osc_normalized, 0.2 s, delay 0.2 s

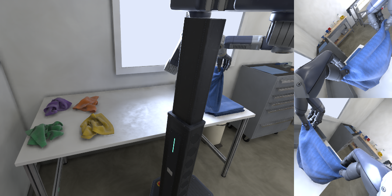R 337 170 1181, 15 2 -99, 97 18 15, 3, tips 10 33 124, 22 51 126, 4 51 127, -12 47 122, -28 48 109. L 382 372 1182, 13 -8 -99, -86 49 -15, 0, tips 23 -36 125, 22 -53 127, 5 -49 126, -11 -43 120, -27 -49 109. Base. Camera -669 -464 1491, 49 74 -46, 84 -53 4

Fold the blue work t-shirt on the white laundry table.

[0.083, -0.018, -0.075, -0.001, 0.003, -0.014, 1.00, 0.000, 0.000, 0.000, 0.000, 0.000, 0.000, 0.000, 0.000, 0.000, 0.000, 0.000, 0.000, 0.000, 0.000, 0.000, 0.082, -0.018, -0.076, 0.000, 0.016, -0.004, 1.00, 0.000, 0.000, 0.000, 0.000, 0.000, 0.000, 0.000, 0.000, 0.000, 0.000, 0.000, 0.000, 0.000, 0.000, 0.000, 0.000, 0.000, 0.000]
